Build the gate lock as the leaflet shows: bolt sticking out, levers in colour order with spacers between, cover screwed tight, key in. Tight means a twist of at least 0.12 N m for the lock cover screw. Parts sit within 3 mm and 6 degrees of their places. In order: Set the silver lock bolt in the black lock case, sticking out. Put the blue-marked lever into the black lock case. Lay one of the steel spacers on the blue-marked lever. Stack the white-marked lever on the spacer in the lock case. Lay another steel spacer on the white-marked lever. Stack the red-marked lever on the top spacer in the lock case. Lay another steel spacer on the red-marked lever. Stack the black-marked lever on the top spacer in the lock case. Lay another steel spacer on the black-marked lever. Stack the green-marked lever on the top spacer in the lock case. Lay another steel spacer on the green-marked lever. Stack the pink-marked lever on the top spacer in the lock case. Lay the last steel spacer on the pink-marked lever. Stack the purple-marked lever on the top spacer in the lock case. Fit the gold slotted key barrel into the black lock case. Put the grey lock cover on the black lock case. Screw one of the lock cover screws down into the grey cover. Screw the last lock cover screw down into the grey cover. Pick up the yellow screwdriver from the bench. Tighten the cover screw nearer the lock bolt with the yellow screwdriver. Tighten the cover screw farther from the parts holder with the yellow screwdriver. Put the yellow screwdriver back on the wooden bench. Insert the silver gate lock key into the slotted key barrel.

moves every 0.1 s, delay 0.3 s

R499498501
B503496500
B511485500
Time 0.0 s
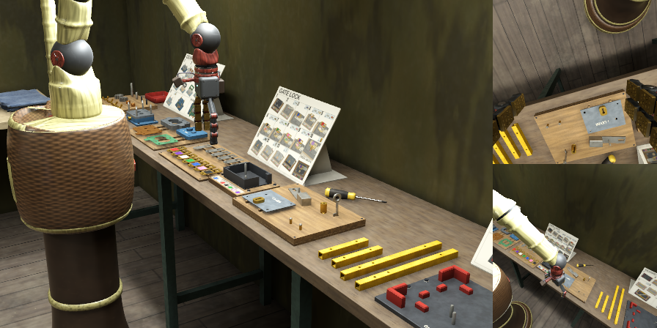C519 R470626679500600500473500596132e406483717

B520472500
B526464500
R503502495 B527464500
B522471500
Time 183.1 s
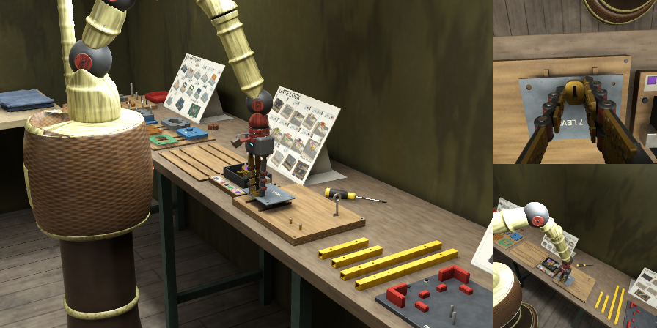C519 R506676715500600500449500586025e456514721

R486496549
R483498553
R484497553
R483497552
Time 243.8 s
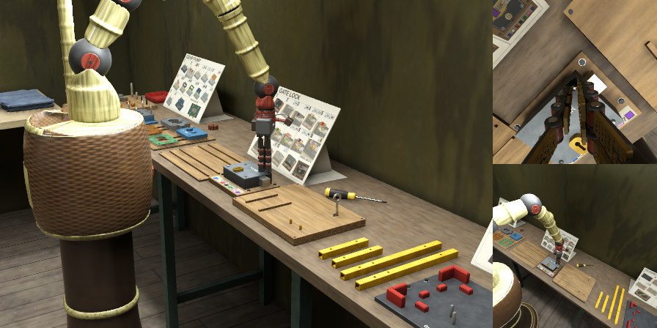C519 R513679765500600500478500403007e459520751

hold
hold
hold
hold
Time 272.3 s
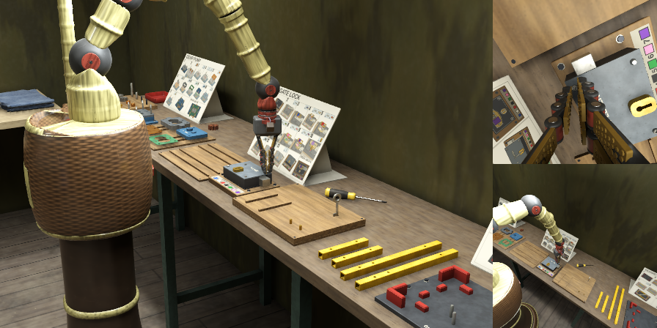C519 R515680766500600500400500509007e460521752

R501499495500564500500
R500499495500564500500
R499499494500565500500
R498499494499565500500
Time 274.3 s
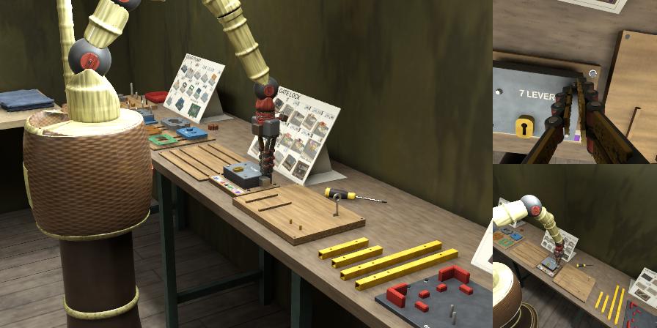C519 R513679763499600500565500424007e459520750

hold
hold
R499494500
R500487499500499500537
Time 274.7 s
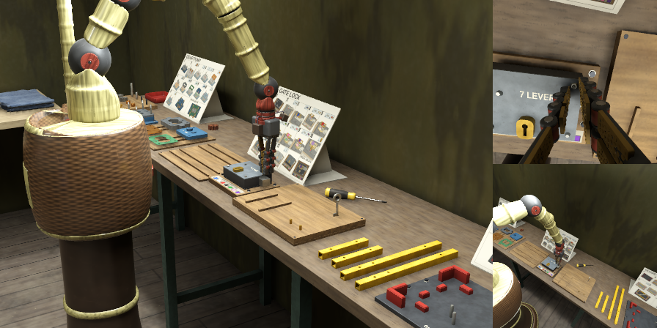C519 R513679763500600500564500423015e459520750

R502480497500495500500
R503478493500490500500
R508482486499481501500
R513489480498473502500
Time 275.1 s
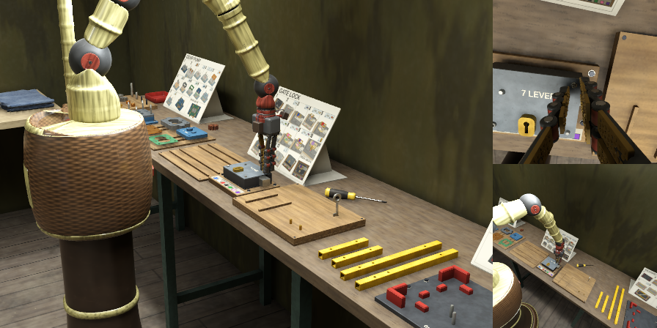C519 R513676763500600500566500425015e458518750

R518493474498463502500
R521494470497456502500
R524492466497451501500
R524491465496448500500
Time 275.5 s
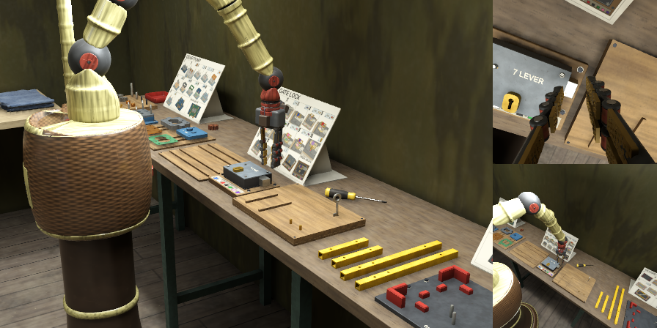C519 R517671757499600498584500447037e457516747

R525491464496447499500
R525491464496447498500
R525492465496447498500
R527492467497448498500
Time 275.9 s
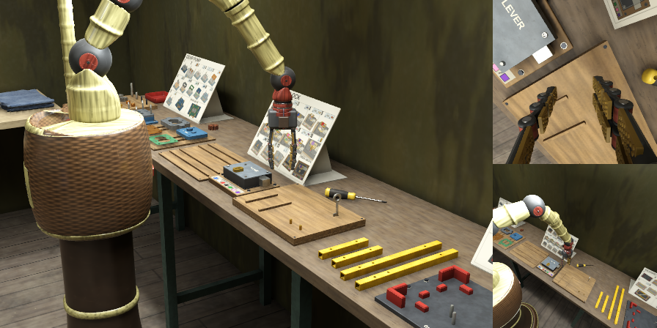C519 R529668742502600493598500522052e461517740

R531493475497454498500
R535494485498461497500
R540495499498471498500
R545495510499481498500
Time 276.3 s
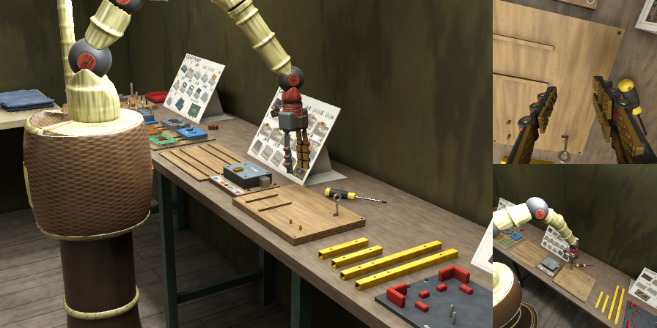C519 R540665729510599493560500580052e463518733

R547497521499491499500
R546499526500497499500
R538506525
R529515518
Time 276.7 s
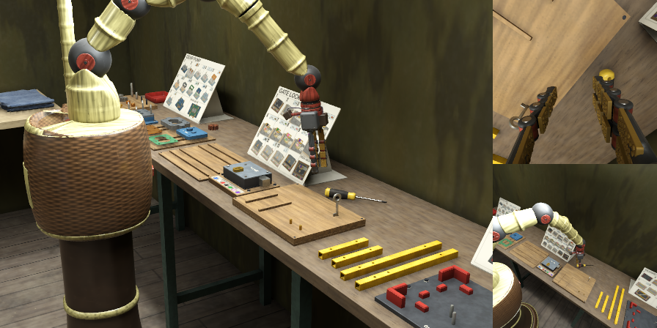C519 R559665731513599495533501594052e470525733

R517528511
R509535506
R502532502
R500522501
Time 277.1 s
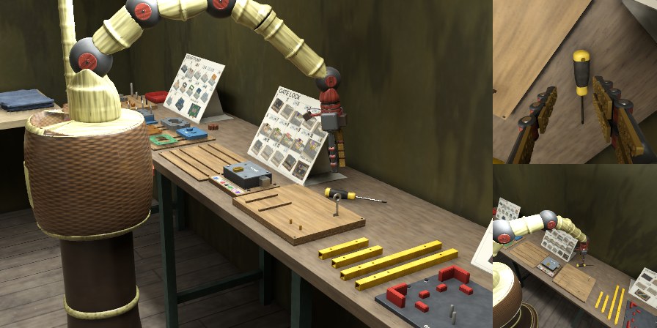C519 R571669739513599495533501595052e476535737

R498509500
hold
hold
R499498500
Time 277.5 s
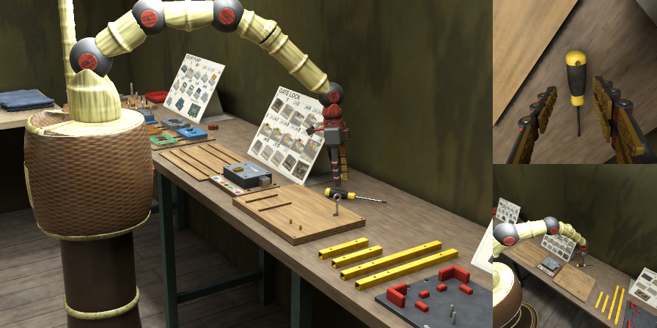C519 R573681740513599495533501594052e480546738

hold
hold
hold
hold
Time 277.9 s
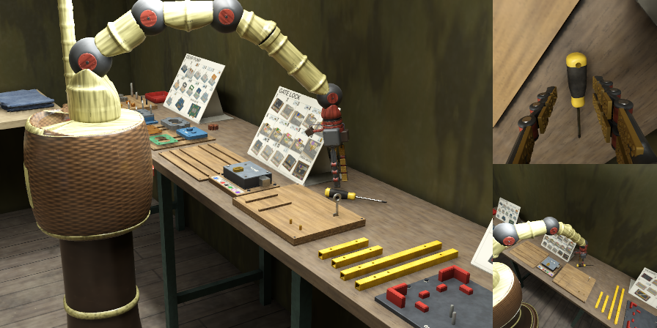C519 R573681740514599495533500594052e480546738

R498498501
hold
hold
hold
R499505501500500499496
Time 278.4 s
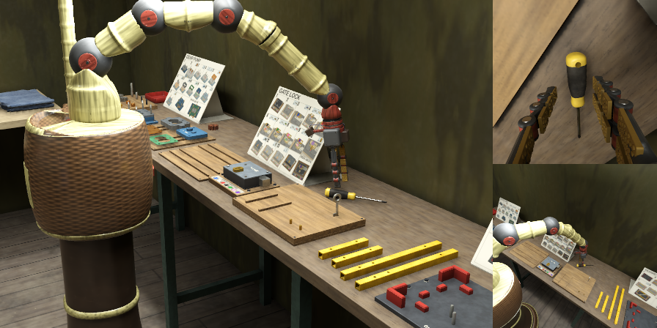C519 R573682740514599495533500594052e480546738

R499513503
R498518503
R499518501
R499516500
